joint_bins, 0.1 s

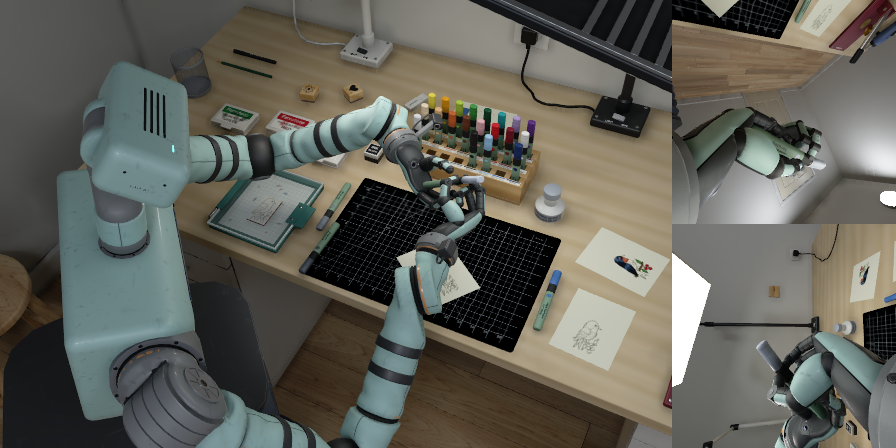R joints 44 15 -22 107 41 -32 143, 575 37 328, 19 81 56, 88 12 -46, 5, tips 15 26 90, 15 48 91, 6 38 53. L joints 47 35 -15 97 132 -66 166, 561 52 301, 32 -77 55, 23 62 75, 25, tips 13 -20 105, 18 -58 105, 3 -59 105. Torso joints 188. Camera 239 -738 1195, 11 65 -75, 96 -27 -10

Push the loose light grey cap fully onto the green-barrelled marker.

128 128 128 128 128 128 128 0 128 129 128 128 129 129 128 128 128 129 128 127 128 127 129 129 79 128 128 128 128 128 128 128 128 128 128
